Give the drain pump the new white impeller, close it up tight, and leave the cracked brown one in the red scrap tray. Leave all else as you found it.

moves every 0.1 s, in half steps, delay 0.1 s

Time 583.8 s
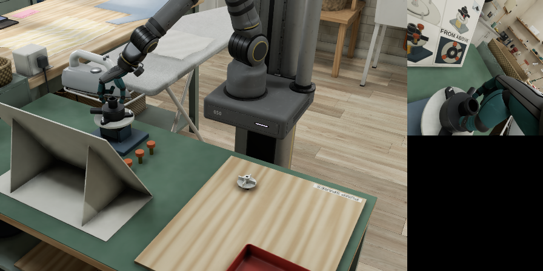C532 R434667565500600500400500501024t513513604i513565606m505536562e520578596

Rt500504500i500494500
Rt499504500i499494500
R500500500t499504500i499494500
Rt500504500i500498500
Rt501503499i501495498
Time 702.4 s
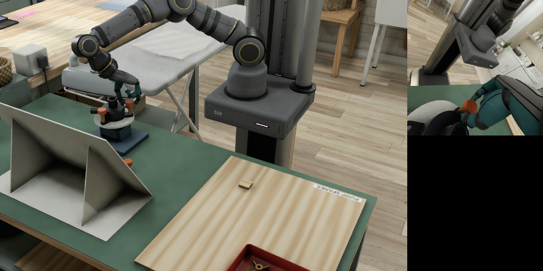C532 R446669566500600500599500515014t513521604i513557606m505536562e482606604

R500500500499502502500t499504500i500494500
Rt500503500i501495499
R500500500500506500500t500508498i501491497m500500498
R499500497500524500500t501513496i502486495m500500497
R499500497500548500500
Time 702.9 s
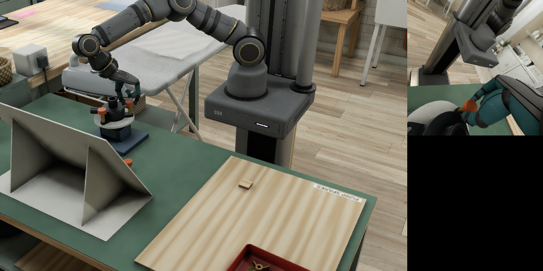C532 R446669566500600500599500511011t513522604i513555605m505537561e482606605

R499498497500582500500t501514496i502485495m500500497
R498498499500608500500m500500497
R498498499500626500500
R498498499500632500500i502486496m500500497
R498498499500634500500
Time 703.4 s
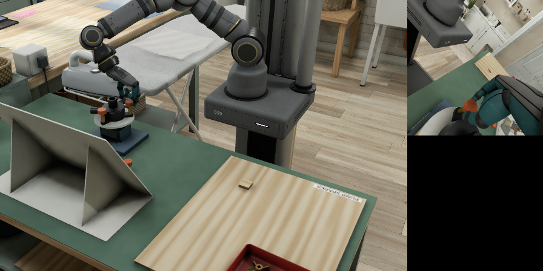C532 R446669566500600501580501440010t512522604i513555605m505537557e489598614

R498498499497634501500
R498498499497634501500t502514497m500500498
R497498501499634502500
R497500501500634500500t502513497i502487496m500501498
R497500501500632500500t502514496i502486496
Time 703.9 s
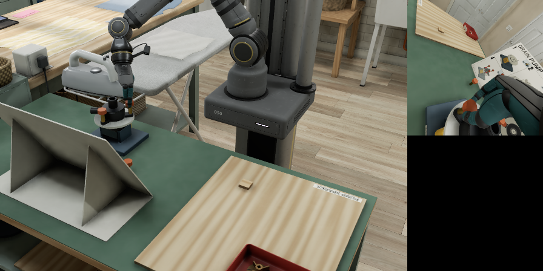C532 R446669565500600500494500400011t512522605i513554605m505537554e508583617

R499500502500632500500m500501499
R499500502500628500500
R499500502502604501500
R499500502501576503500
R499500502501554503500
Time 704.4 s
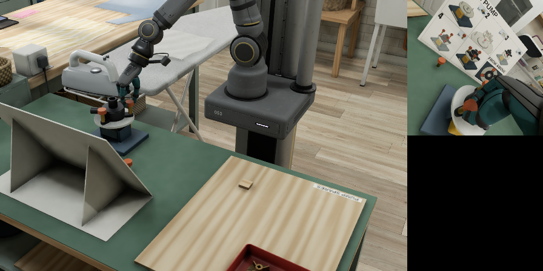C532 R446669566500600500421501438011t513523604i512555606m505538553e524576607

R499500502500546500500
R499500502500544500500
R499500502501546498500
R500500500502548501500
R499500502502552501500
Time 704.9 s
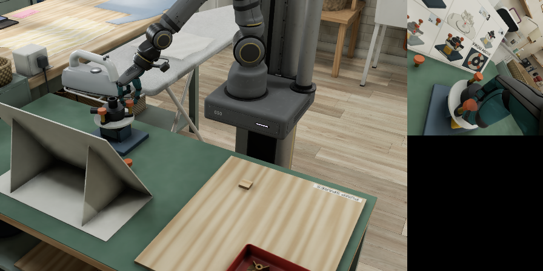C532 R446669566501600500405500469011t513523604i512555606m505538553e527576604

R499500502502552501500
R499500502502554501500
R499500502502562501500
R499500502503584499500e474508472
R499500502503608499500
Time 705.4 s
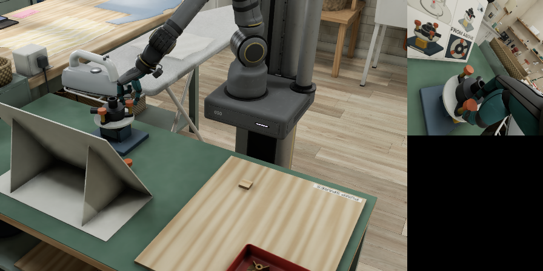C532 R446669566500600499400500505011t513523604i512555606m505538553e527576602

R499500502503626499500
R499500502502632501500
R499500502502634501500
R500500500502634501500
R500500500501632498500
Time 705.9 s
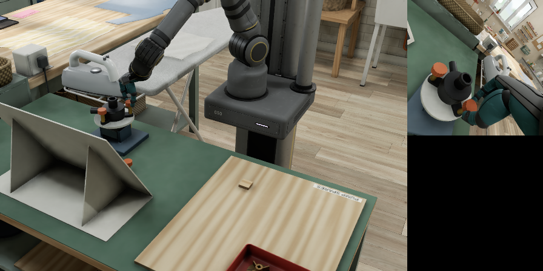C532 R446669566500600499452500588011t513522604i513554606m505538553e512583590

R500500500501632498500
R500500500501632498500
R501500498500626500500e434558479
R501500498500606500500
R500500500500578500500
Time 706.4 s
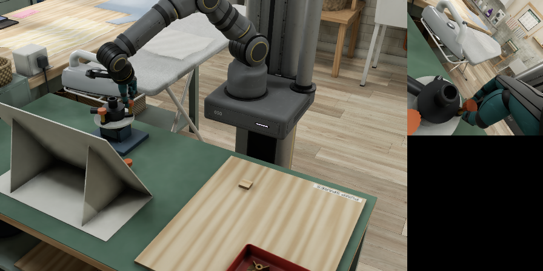C532 R446669566500600500536500593011t512523604i512555606m505538553e500593583

R500498500501544498500t502513497i502487496
Rt502508498i502491497
Rt501506499i501493498
Rm500500501
hold
Rt501505499i500496499
Rt500501500i500499500m500500499
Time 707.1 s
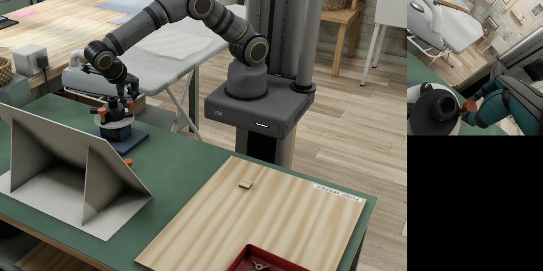C532 R446669566500600500560500580012t512522605i512555606m505538554e495597583

R501500498500492500500t500499500i500501500m500500499
R500500500500472500500t500499500i500501500
R500500500500446500500t500498500i500502500
R500500500499414502500t500497500i500502500
R500500500500388500500t500496500i501503500
R500498500500372500500t500498500i500503500m500499503
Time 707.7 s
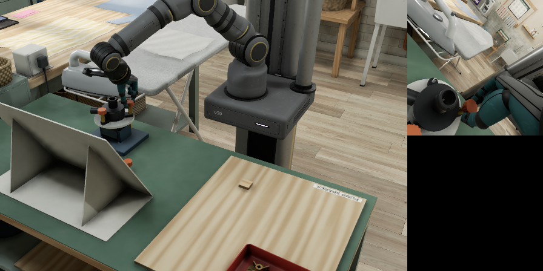C532 R446669566500600500529500596016t512519605i512558606m505538553e501592583

R500498500502368501500t501500500m500500505
R500498500500368500500m500500505
R500498500500368500500t500501500m500500505
R500498500500368500500m500500502
R500498500500368500500m500500502
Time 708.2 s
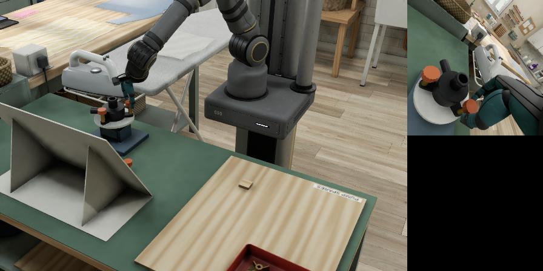C532 R446669566500600500437500578018t513518605i513561606m505537559e517580593

R500500500500368500500m500500502
R500500500500376500500
R498500499499398502500m500500502
R498498499497424501500
R496498498498442499500
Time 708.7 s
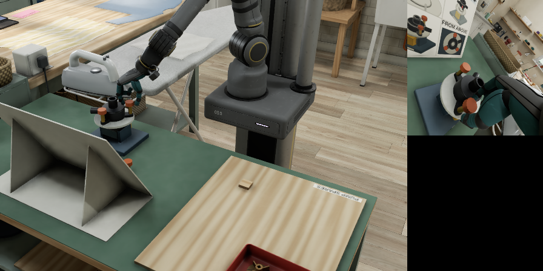C532 R447669566500600501400500506018t512518605i513561606m505537561e526576601

R498500499498448499500m500500501
R498500499500448500500
R497500501500450500500
R497500501500452500500
R496500498500454500500e485502517
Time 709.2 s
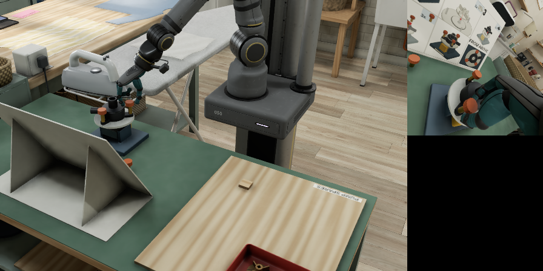C532 R446669566500600501407500463018t512518605i513561606m505537562e527576604

R499500497500454500500
R496498498500452500500
R496498498498440499500
R497498496498416499500
R499498497497390501500
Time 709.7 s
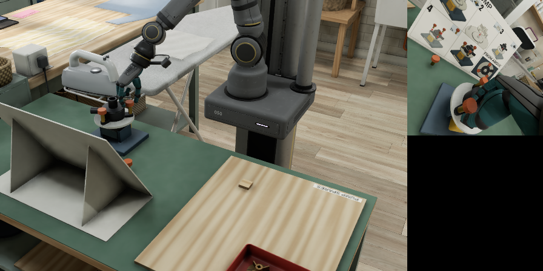C532 R446669566501600501427501432018t512518605i513561606m505537562e522577608

R498498499497372501500e411534555
R498500499499366502500
R499502502500366500500
R499502502501366498500
R499502502503368499500
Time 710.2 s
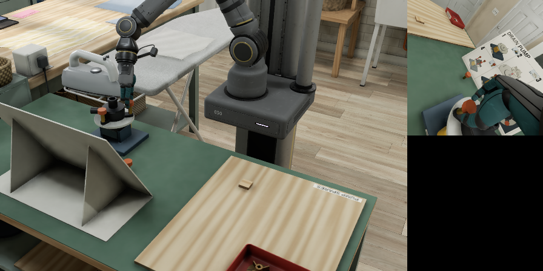C532 R446668565499600500511500401018t512518605i513561606m505537562e502586618

R499502502503368499500
R500502500502368501500
R500502500503368499500
R500502500503366499500
R500502500503374499500
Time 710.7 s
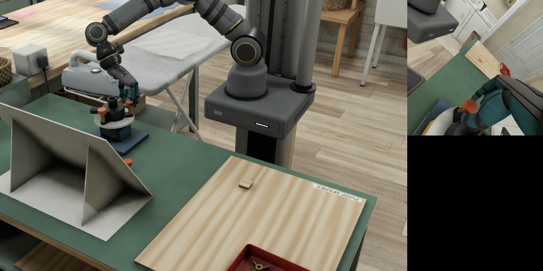C532 R446669566500600499588500453018t512518605i513561606m505537562e486601611

R501500498502394501500
R501500498502424501500
R501498498502458501500
R501500498502482501500
hold
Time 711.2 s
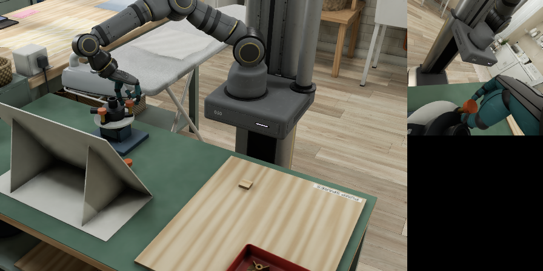C532 R446669566500600500599500514018t512518605i513561606m505537562e483606604

R500500500
hold
Rt500505500i500493500
Rt500506500
Ri500492500
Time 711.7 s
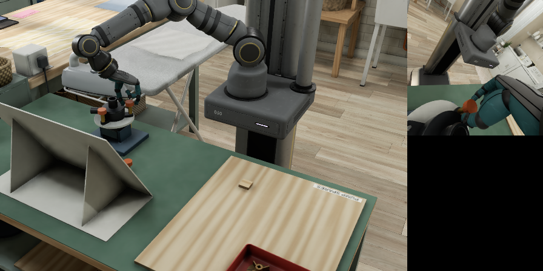C532 R446669566500600500599500515013t512521605i512556606m505537562e483606603

Rt500501499i500496499
R501500498500502500500t501506498i502492497m500500499
Rt501512497i502487496m500500497
R498500499500512500500t501515496i502485495
R498498499500530500500m500500497
R498498499500558500500m500500497
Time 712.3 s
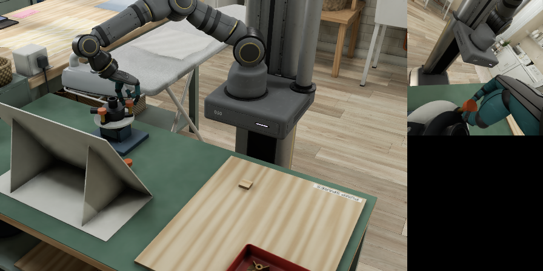C532 R446669566500600500600500508010t512523604i513554605m506537559e483605604

R498498499500590500500
R498500499500614500500m500500497
R498498499500628500500
R498498499500634500500
R498498499498634499500m500500498
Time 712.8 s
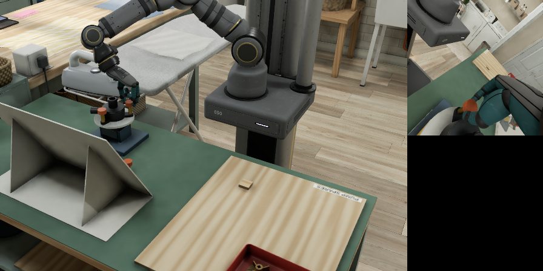C532 R446669566500600501577501436010t512523604i513555605m506537556e490597614

R498498499497634501500e584428534
R498498499499634502500
R497498501500634500500m500501498
R497500501500634500500
R499500502500634500500
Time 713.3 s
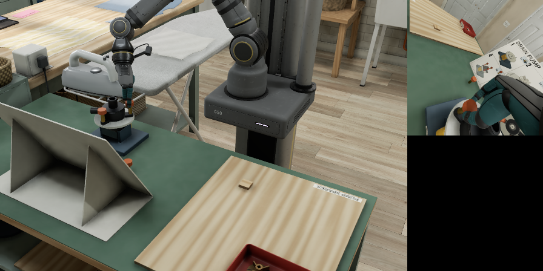C532 R446669565500600500489500401011t512523604i513554605m506538553e508582616

R499500502500634500500
R499500502499622502500
R499500502499596502500
R499500502501568503500
R499500502502552501500
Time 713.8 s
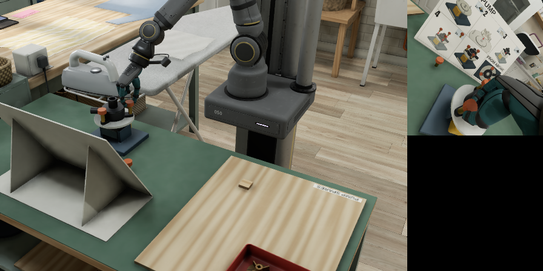C532 R446669566500600500420500441011t512523604i512555605m506538553e524576607

R499500502502546501500
R499500502500544500500
R500500500500544500500
R499500502501548498500
R499500502501552498500
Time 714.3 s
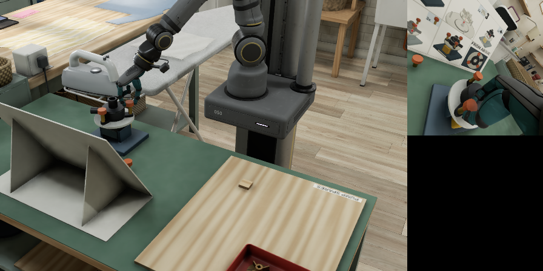C532 R446669565500600499404500470011t512523604i512555605m506538553e527575604

R499498502502554501500
R499498502502554501500
R499498502504568502500
R499500502502592501500
R499500502502616501500e456518454
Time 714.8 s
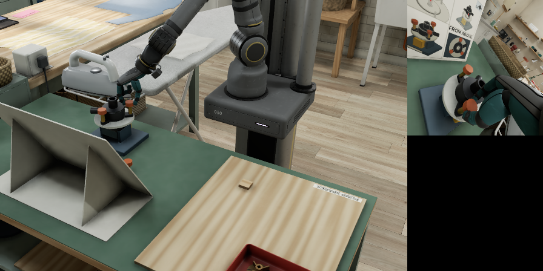C532 R446669566500600499400501509011t513523604i512555605m506538553e526576602

R499498502502628501500
R499498502503632499500
R500498500503634499500
R500500500503634499500
R502500501502632501500
